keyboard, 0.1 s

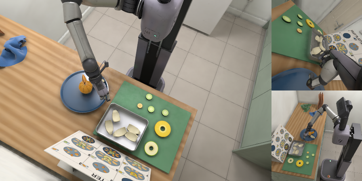R -80 934 401, 0 100 0, 53 0 -85, 31, tips 12 9 91, 13 69 92, 5 36 62, -8 34 55. Base. Camera 1016, 9 90 42, 100 -10 0

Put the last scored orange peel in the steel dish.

> a9 f2 w20 q1 x1
